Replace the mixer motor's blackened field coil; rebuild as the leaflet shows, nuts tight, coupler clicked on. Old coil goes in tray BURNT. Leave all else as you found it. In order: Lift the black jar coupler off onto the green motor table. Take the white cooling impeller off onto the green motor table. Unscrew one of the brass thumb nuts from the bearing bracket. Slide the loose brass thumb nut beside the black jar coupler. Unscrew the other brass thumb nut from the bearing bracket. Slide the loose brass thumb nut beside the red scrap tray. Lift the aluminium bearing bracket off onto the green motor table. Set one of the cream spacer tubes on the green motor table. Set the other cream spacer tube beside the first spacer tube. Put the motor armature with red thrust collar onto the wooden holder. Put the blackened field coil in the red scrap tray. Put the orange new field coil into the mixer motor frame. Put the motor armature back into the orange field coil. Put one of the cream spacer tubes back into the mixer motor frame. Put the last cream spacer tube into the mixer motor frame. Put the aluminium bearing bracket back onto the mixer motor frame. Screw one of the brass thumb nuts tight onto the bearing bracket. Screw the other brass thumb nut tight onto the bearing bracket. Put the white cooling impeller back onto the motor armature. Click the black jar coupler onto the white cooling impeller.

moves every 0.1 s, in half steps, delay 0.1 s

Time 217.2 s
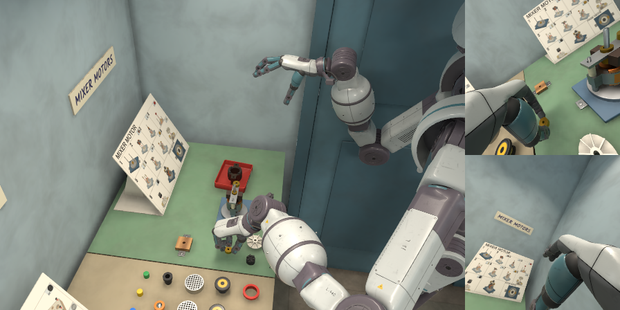C539 R537684571443581510426443535119t521486652i530630654m506630654e643752576 L501775472500600500599501485008t521462653i524423654m509445579e571703361

L507432575
L508436579
L507440583e463544570
L507442583e460540578
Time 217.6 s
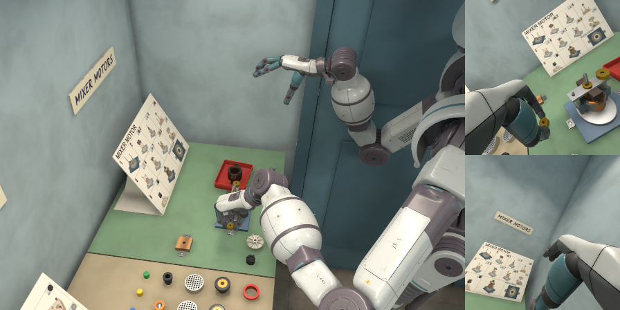C539 R537684572443582510425444536119t521486652i530630654m506630654e643752576 L503761488500600500599500485008t521462653i524423654m509444579e565712372

L509446584e461540582
L507454581e465538584
L506470571501500498500e470532573
L503482553
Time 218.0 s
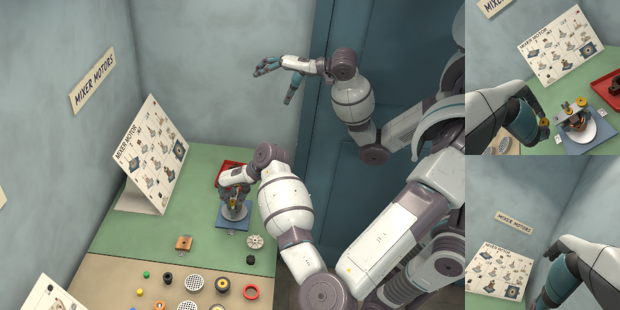C539 R537684572443582510426444536119t521486652i530630654m506630654e643752576 L504752504500600500599500485008t521462653i524423654m509444579e558719388

L504500528
L501510511t503488497
L500510500
hold
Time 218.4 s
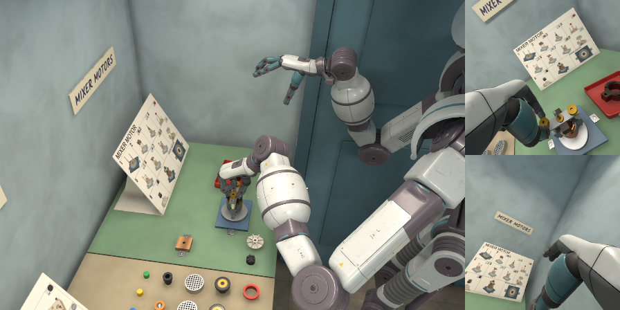C539 R537684571443582510425444535119t521486652i530630654m506630654e643752576 L505753508500600500599500485008t521462653i524423654m509444579e557721392

hold
hold
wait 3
L501502498
L500502500499498502500
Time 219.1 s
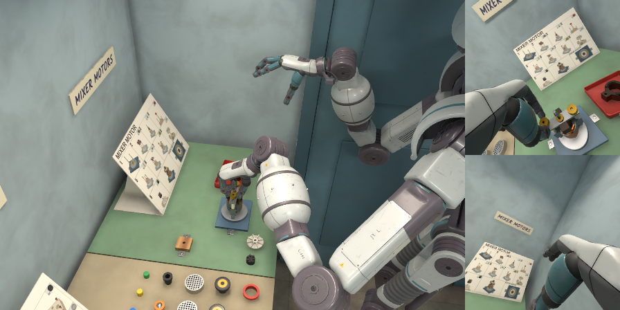C539 R537684572443582510425444536119t521486652i530630654m506630654e643752576 L505752508500600500599500485008t522462653i524423654m509444579e557721392

L500504500
L500508500499500502500
L500512500
L500514500
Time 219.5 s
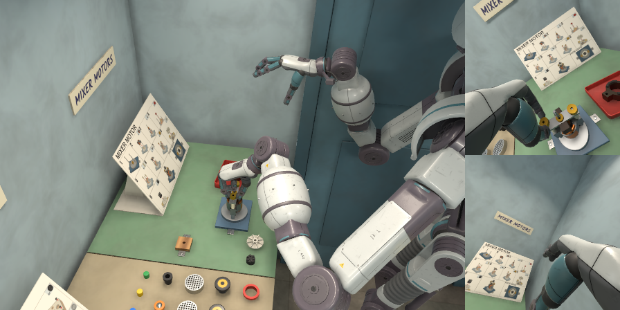C539 R537684572443582510425444536119t521486652i530630654m506630654e643752576 L505754508499600500599501485008t522462653i524423654m509444579e557722392

L500512500
hold
hold
hold
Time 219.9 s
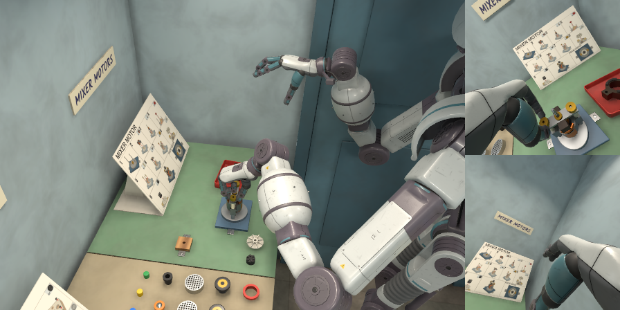C539 R537684572443582510425444536119t521486652i530630654m506630654e643752576 L505755508499600500599501485008t522462653i524423654m509444579e558722392

L500504500t502492498i501507498
L501504502501500498500t500498500i500502500
Lt500501500i500499500
L502504499
L511504482t500501500
L520502475t500501500i500499500
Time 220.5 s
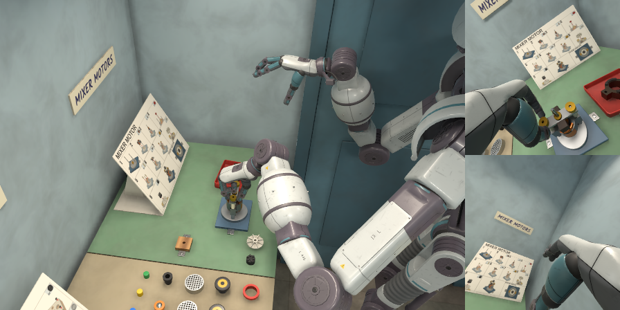C539 R537684572443582510425444536119t521486652i530630654m506630654e643753576 L505756507500600500599500485010t522463653i523421655m509444579e558722391

L522500504t500503500i500500499
L515502542
L487500550i501507498
L464500529i501510498
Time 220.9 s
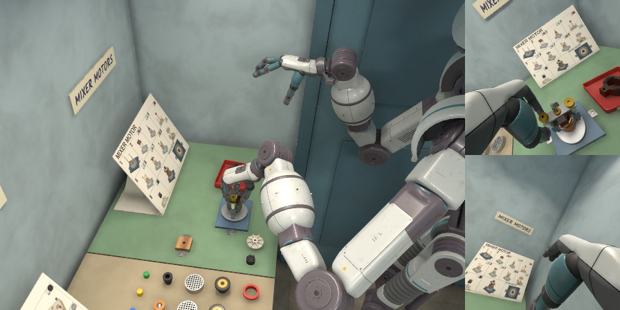C539 R537684571443582510425444535119t521486652i530630654m506630654e643752575 L508756509500600500599500485016t521465653i522413655m509444579e558725395

L462498481m500500501e492478483
L480502446i500499501m500501507
L512500445
L538500471t495494499m500501506
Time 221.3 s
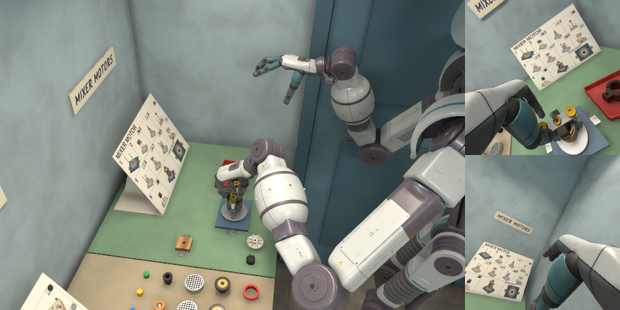C539 R537684572443581510426444536119t521486652i530630654m506630654e643752576 L502756506500600500599500485018t524471654i523420654m509445583e558721389

L539500522i500499500
L519502556t500499500m500500503
L488502557m500500503
L465502527t500501500i501507499m500500503
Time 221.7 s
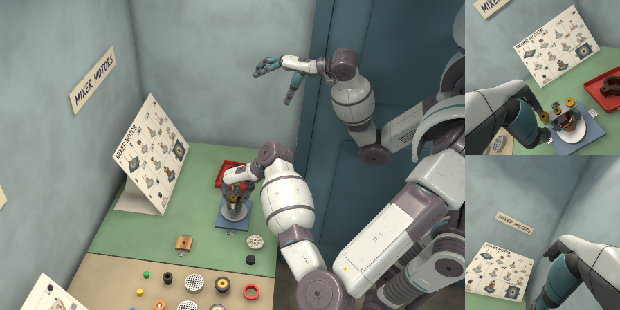C539 R537684571443582510425444535119t521486652i530630654m506630654e643752576 L508756510500600500599500485016t521466653i522413655m509446588e558725395

L461498478m500500503
L481498444i500501500m500500503e507468448
L514500446i500499500
L537500473t496495499
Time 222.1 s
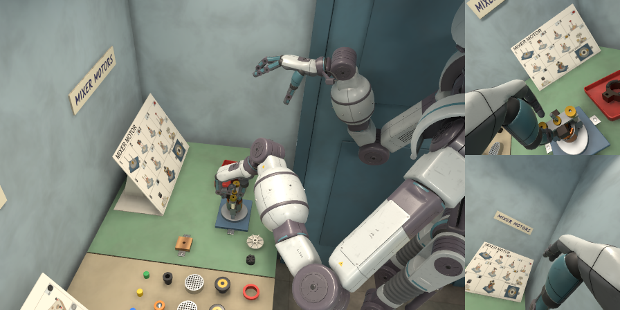C539 R537684572443581510426444536119t521486652i530630654m506630654e643752576 L502756506500600500599500485018t524470654i523418655m509446592e558721389

L539504522
L519502556t500499500
L486500554
L463502527i501508499
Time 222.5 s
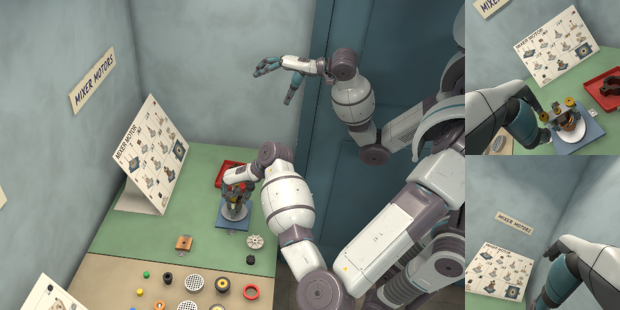C539 R537684571443582510425444535119t521486652i530630654m506630654e643752575 L508756510500600500599500485017t521466653i522413655m509446592e558725395

L461498478i500503500
L481498444e504470449
L514498446e512472443
L535500473t495495499
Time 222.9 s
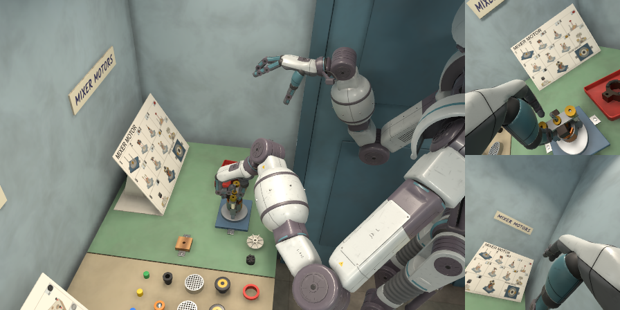C539 R537684572443582510425444536119t521486652i530630654m506630654e643753576 L503756506500600500599500485018t524470654i523418655m509446592e558721389

L537500523
L520504554t500499500
L488502555t501500500m500500501
L465502527
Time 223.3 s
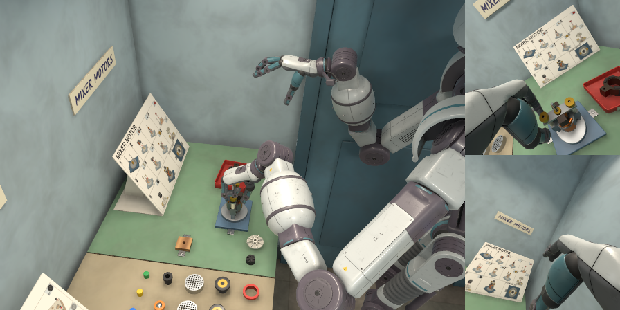C539 R537684571443582510425444535119t521486652i530630654m506630654e643752575 L508756510500600500599500485016t521466653i522413656m509446592e558725395

L461498478
L481498444
L514500446
L537500473t495495499
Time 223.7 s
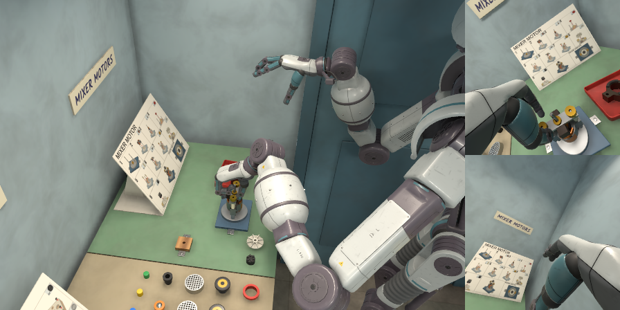C539 R537684572443582510426444536119t521486652i530630654m506630654e643752576 L503756506500600500599500485018t524470654i523418655m509446593e559721389

L539502522e499510512
L519502556
L486500556
L463502527i501507499
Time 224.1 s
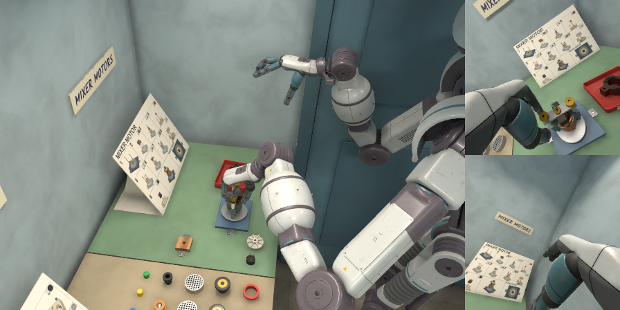C539 R537684571443582510425444535119t521486652i530630654m506630654e643753576 L508757510500600500599500485017t521467653i522413656m509446593e558725395

L461498478
L481500444i500501500
L514498446t498499500i500499500
L537500473t496495499i500499500
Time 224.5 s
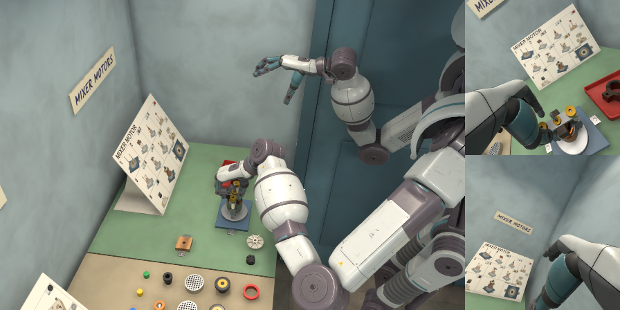C539 R537684572443582510426444536119t521486652i530630654m506630654e643752576 L502756506500600500599500485018t523470654i523418655m509446593e559721389

L539502522
L519502556t500499500e487522550
L486500554
L463500527i501508499
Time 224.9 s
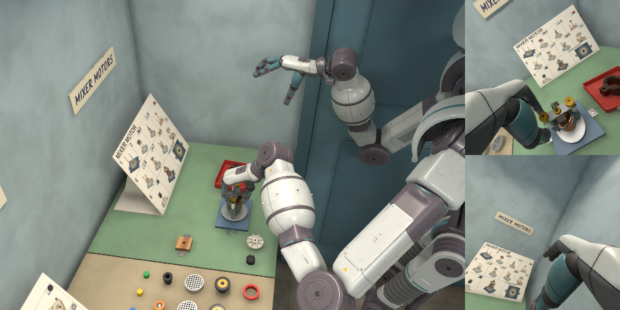C539 R537684571443582510425444535119t521486652i530630654m506630654e643752576 L508756510500600500599500485017t521466653i522413655m509446593e558724395

L461500478i500503500
L479498444i500501500
L514500446
L537500473t495494499
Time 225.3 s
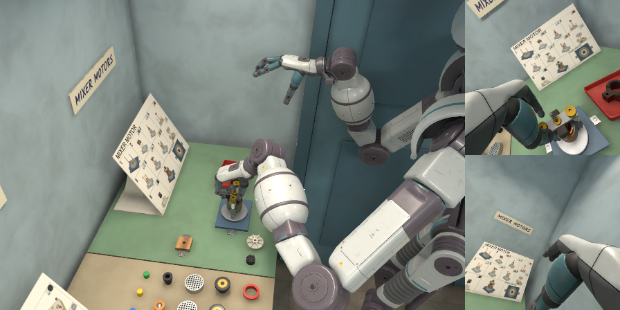C539 R537684572443582510426444536119t521486652i530630654m506630654e643752576 L502756506500600500599500485018t524470654i523418655m509446593e559721389

L539502522t499497499
L519502556t500499500
L486500556e480516555
L463502527t500501500i501507499
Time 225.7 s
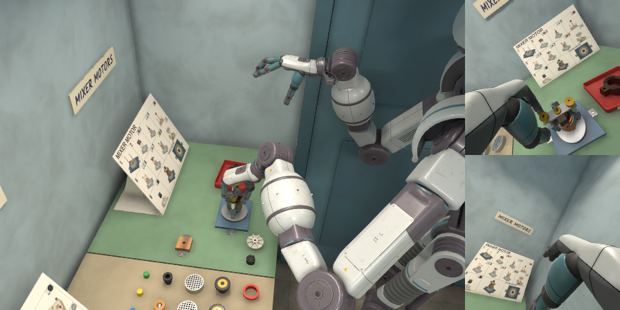C539 R537684571443582510425444535119t521486652i530630654m506630654e643752576 L508757510500600501599500485016t521466653i522413656m509446593e558725395

L461496478
L481500444i500501500
L514500446
L537500473t496495499i500499500
